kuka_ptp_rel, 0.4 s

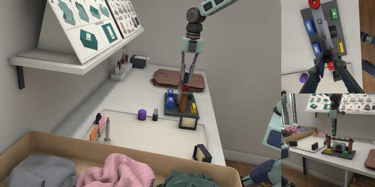R joints -4 22 -12 102 5 56 51, 502 -50 187, 0 -1 -100, -87 -49 0, 21. Torso joints 337. Base. Camera 81 995 530, 50 -78 -38, -82 -57 9

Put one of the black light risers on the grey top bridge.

PTP_REL {A1 0.21, A2 0.34, A3 0.15, A4 1.06, A5 0.65, A6 -1.59, A7 0.02}
GRIP(9.8)
